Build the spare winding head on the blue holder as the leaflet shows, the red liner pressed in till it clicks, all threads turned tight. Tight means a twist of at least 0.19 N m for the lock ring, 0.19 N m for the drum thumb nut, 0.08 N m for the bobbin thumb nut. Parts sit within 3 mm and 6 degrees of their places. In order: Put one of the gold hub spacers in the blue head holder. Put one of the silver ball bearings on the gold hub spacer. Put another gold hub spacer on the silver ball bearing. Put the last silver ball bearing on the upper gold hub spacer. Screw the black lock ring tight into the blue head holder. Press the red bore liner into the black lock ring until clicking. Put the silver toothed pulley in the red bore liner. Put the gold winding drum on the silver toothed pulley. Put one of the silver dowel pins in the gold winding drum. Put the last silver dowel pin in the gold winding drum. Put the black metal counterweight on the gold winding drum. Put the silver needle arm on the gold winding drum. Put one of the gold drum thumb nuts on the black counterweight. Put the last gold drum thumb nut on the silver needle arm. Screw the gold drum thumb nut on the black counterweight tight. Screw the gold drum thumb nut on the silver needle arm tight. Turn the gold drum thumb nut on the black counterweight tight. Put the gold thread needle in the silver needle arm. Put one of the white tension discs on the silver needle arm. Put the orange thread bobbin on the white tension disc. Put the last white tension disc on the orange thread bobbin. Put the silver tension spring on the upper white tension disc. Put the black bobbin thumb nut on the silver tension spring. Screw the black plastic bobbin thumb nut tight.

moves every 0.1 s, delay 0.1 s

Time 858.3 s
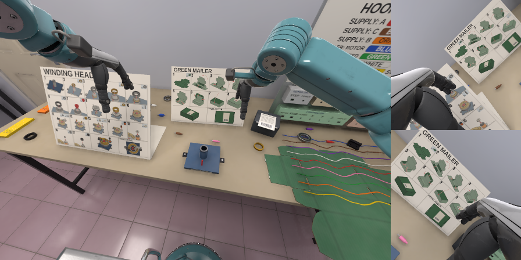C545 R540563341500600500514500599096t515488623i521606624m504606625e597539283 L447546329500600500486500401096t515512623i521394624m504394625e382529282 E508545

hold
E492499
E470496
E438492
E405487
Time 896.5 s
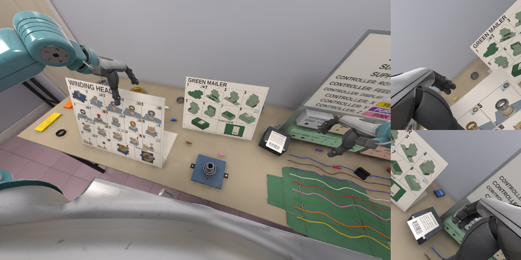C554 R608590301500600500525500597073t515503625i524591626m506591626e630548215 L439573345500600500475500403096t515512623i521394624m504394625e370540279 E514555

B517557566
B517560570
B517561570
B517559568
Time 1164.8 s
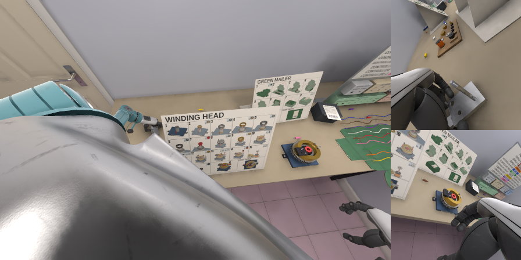C558 R614617239500600500549500587057t515510624i524582625m507583625e610539151 L434680363500600500406500466030t516484608i516422609m506456574e422595300 E539558

L500501500t500501500i500499500m500500501
Lt500497499i500503499m500500499
Lt500493497i501507497m500500497
Lt501488497i502511496
Lt501489497i501510496m500500497
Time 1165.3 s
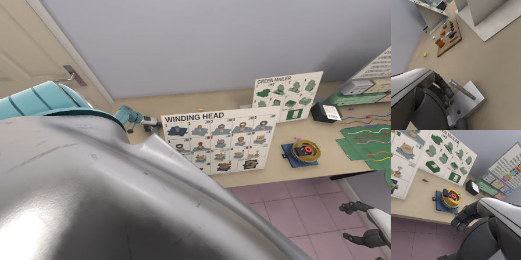C558 R614617239500600500549500587057t515510624i524582625m507583625e610539151 L434681363500600500406500466024t516480607i516426607m506456572e422595300 E539558

Lt501489497i501510497m500500497
Lm500500497
Lm500500497
Lm500500497
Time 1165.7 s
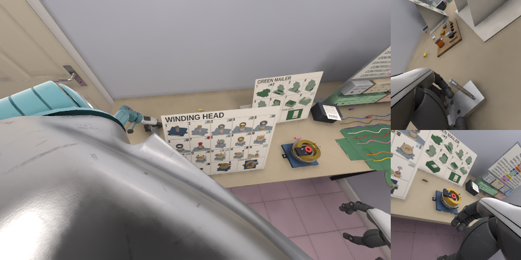C558 R614617239500600500549500587057t515510624i524582625m507583625e610539151 L434681363500600500406500466024t516480607i516426607m506456567e422595300 E539558

hold
Lm500500497
hold
L500497500
L500493500m500499498
L500488500
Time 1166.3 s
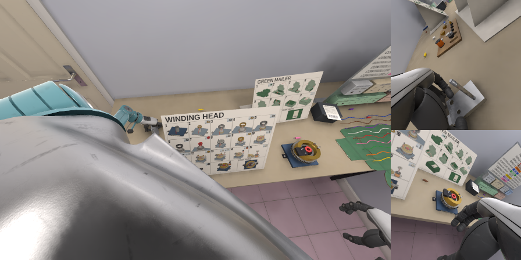C558 R614617239500600500549500587057t515510624i524582625m507583625e610539151 L434680363500600500406500466024t516480607i516426607m506456564e421595299 E539558

L500482500
L501474500
L502466501500499499500
L503460501500497499500
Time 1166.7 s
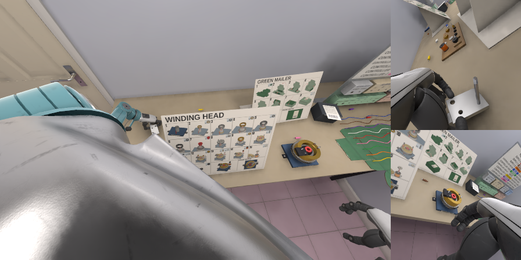C558 R614617239500600500549500587057t515510624i524582625m507583625e610539151 L434671363500600500406500466024t516479607i516426607m506455563e416594293 E539558

L503457501500497500500
L503455501500497500500
L504455501500496499500
L504455500500496499500
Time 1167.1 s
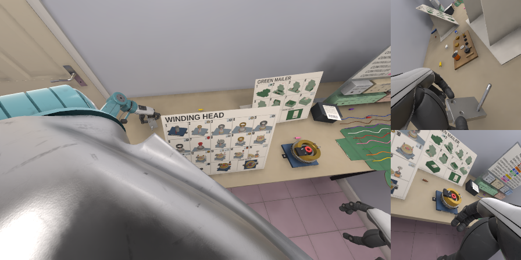C558 R614617239500600500549500587057t515510624i524582625m507583625e610539151 L436652363500600500408500462024t516479607i516426607m506455562e408590287 E539558

L504454500500497500500
L504453501499497500500
L505453501499496499500
L505453501500495499500e493493502
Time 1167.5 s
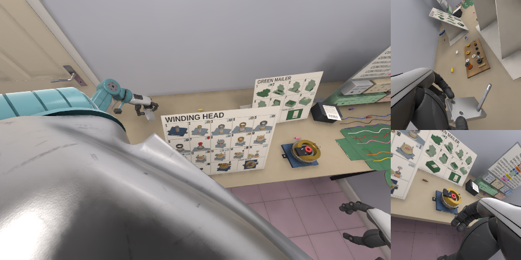C558 R614617239500600500549500587057t515510624i524582625m507583625e610539151 L437633363500600500410500457024t516479607i516426607m506455562e403586286 E539558

L506452501500495500500e494493505
L507451502500495500500
L507450502499495500500
L507450501499494500500
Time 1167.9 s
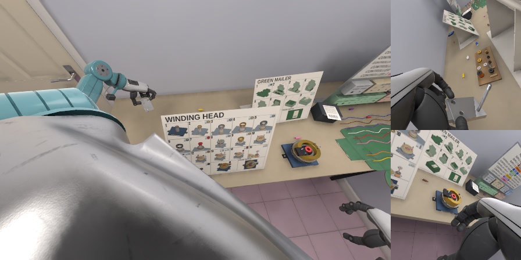C558 R614617239500600500549500587057t515510624i524582625m507583625e610539151 L440612364500600501413500450024t516479607i516426607m506455562e400582289 E539558

L507450501500494500500
L507450501500495499500
L507451501500495499500
L506456501500495500500
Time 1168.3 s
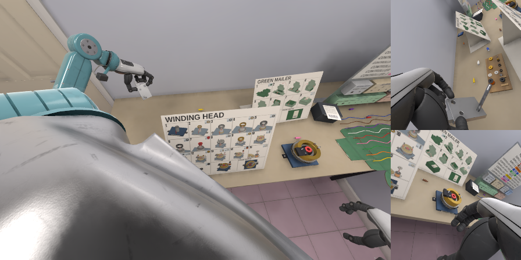C558 R614617239500600500549500587057t515510624i524582625m507583625e610539151 L443591364500600500418500443024t516479607i516426607m506455562e398576296 E539558

L505462501500496500500
L504472501499497500500
L503482501499498500500
hold
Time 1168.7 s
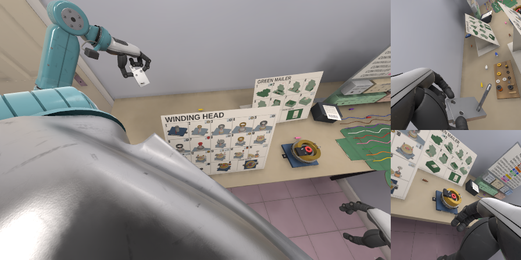C558 R614617239500600500549500587057t515510624i524582625m507583625e610539151 L445577364500600500421500439024t516479607i516426607m506455562e397570302 E539558

L500498500
hold
hold
L500502500
L500505500
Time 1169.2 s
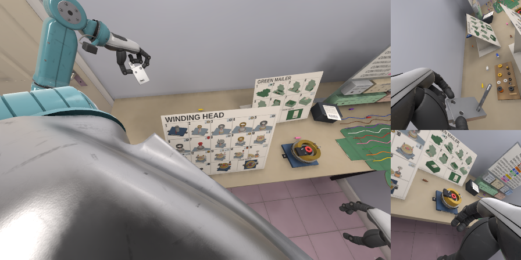C558 R614617239500600500549500587057t515510624i524582625m507583625e610539151 L445576364500600500421500438024t516479607i516426607m506455562e397570302 E539558

L500512500
L500519500
L500528500
L500535500
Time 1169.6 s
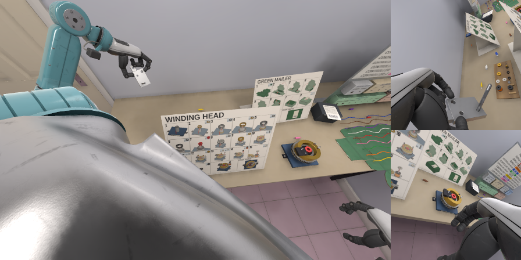C558 R614617239500600500549500587057t515510624i524582625m507583625e610539151 L445582365500600500421500438024t516479607i516426607m506455562e398574299 E539558

L500539500
L500541500
L500541500
L500541500
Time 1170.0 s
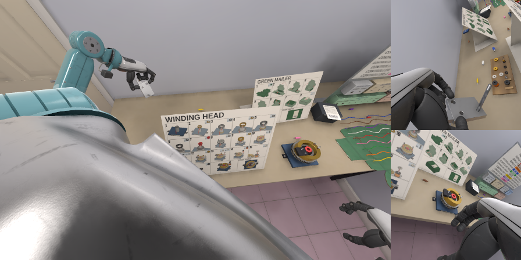C558 R614617239500600500549500587057t515510624i524582625m507583625e610539151 L445599365500600500421500438024t516479607i516426607m506455562e400581292 E539558

L500541500
L500541499
L500541499
L500541500
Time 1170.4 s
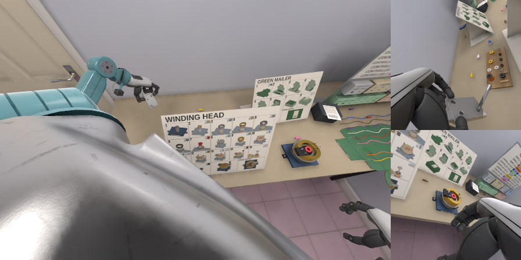C558 R614617239500600500549500587057t515510624i524582625m507583625e610539151 L445616364500600499421500438024t516479607i516426607m506455562e403586286 E539558

L500541500
L500541500
L500541500
L500541500
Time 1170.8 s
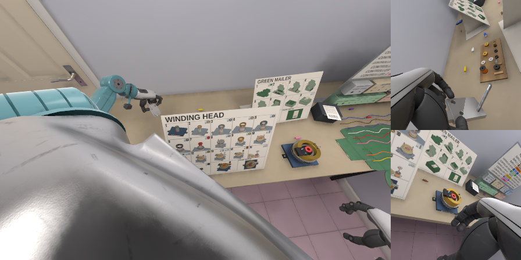C558 R614617239500600500549500587057t515510624i524582625m507583625e610539151 L445634364500600499421500438024t516479607i516426607m506455562e407590283 E539558

L500541500
L500540500
L500538500
L500536500
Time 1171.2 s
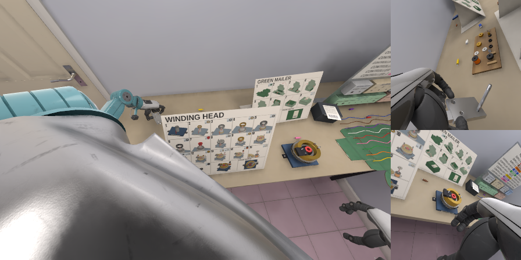C558 R614617239500600500549500587057t515510624i524582625m507583625e610539151 L445651365500600499421500438024t516479607i516426607m506455562e411594283 E539558

L501531500
L500525500
L500520500
L500518499
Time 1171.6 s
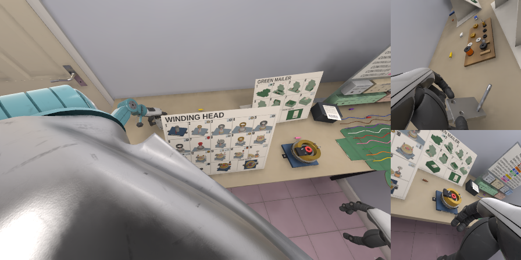C558 R614617239500600500549500587057t515510624i524582625m507583625e610539151 L445664365500600500421500438024t516479607i516426607m506455562e416596285 E539558

L500514500
L499511501
L498507503
L497505504
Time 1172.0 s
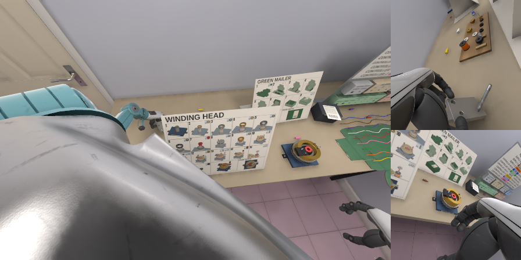C558 R614617239500600500549500587057t515510624i524582625m507583625e610539151 L445670365500600500421500438024t516479607i516426608m506455562e418597286 E539558

L496505504
L496505504
L496505505
L496505505
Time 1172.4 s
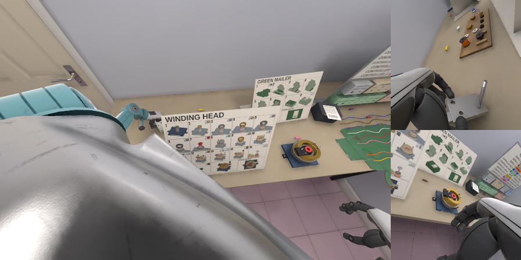C558 R614617239500600500549500587057t515510624i524582625m507583625e610539151 L444672367500600500421500438024t516479607i516426607m506455562e419597289 E539558

L496506504
L497506504
L497506504
L497506503
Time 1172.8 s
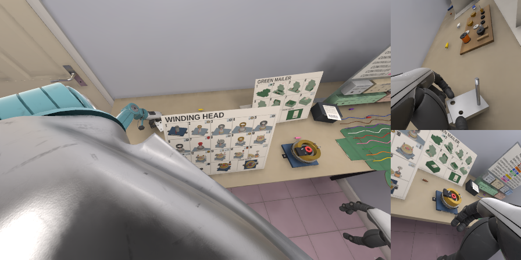C558 R614617239500600500549500587057t515510624i524582625m507583625e610539151 L442674368500600500421500438024t516479607i516426607m506455562e420597292 E539558

L497507503
L498507502
L499507502
L499507502
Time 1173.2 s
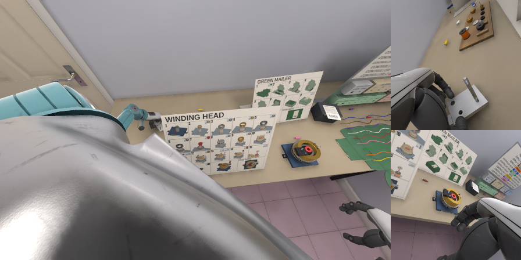C558 R614617239500600500549500587057t515510624i524582625m507583625e610539151 L441677370500600500421500438024t516479607i516426607m506455562e422597294 E539558

L499505501
L499503501
hold
hold
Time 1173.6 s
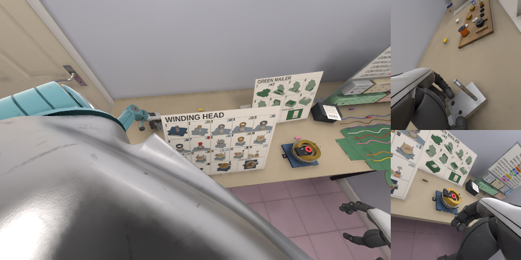C558 R614617239500600500549500587057t515510624i524582625m507583625e610539151 L441679370500600500421500438024t516479607i516426607m506455562e423597296 E539558

hold
Lt500495499i501506499
Lt500499500i500501500
Lt500501500i500499500
Lt500502500i500498500
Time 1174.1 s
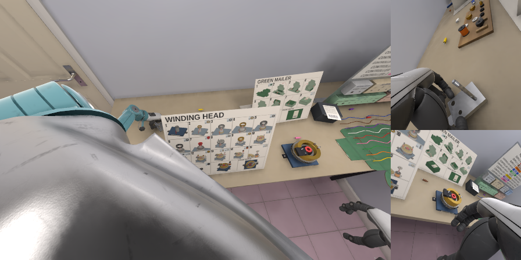C558 R614617239500600500549500587057t515510624i524582625m507583625e610539151 L441679370500600500421500438024t516480607i516426608m506455562e423597296 E539558

Lt499503500i500497500
Lt499507503i499494504m500501503
Lm500501506
hold
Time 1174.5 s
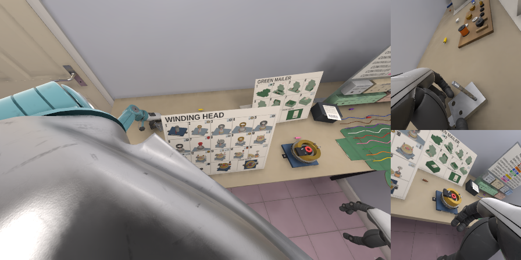C558 R614617239500600500549500587057t515510624i524582625m507583625e610539151 L441679370500600500421500438031t516484608i516421610m506456564e423597296 E539558

Lm500500506
Lt500501501m500500506
Lm500500505
hold
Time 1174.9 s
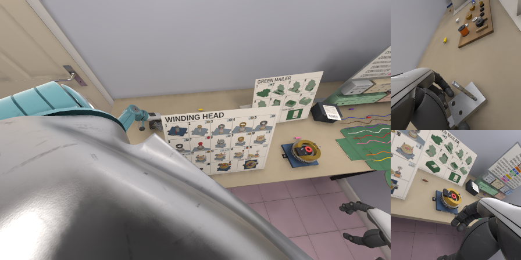C558 R614617239500600500549500587057t515510624i524582625m507583625e610539151 L441679370500600500421500438034t515487610i515419612m506456572e423597296 E539558

Lm500500502
hold
L501500499
L503500497500499500500
L504500496
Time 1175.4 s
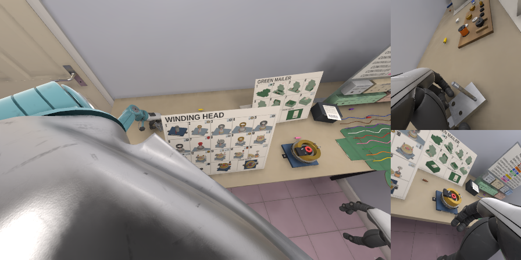C558 R614617239500600500549500587057t515510624i524582625m507583625e610539151 L441679369500600500422500438035t516487610i515419612m506456574e423597295 E539558

L504500496
L503500497
L502500498
hold
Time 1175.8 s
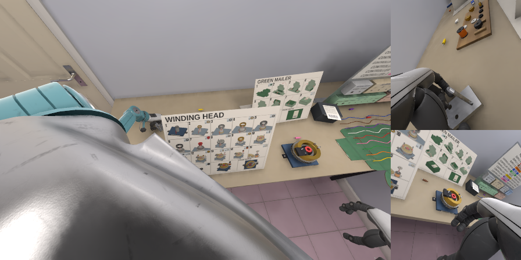C558 R614617239500600500549500587057t515510624i524582625m507583625e610539151 L442679368500600500422500438035t516487610i515419612m506456574e423598293 E539558

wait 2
L500501500t500500499i500501499
L500502500
hold
L500501500t500498497i500502496
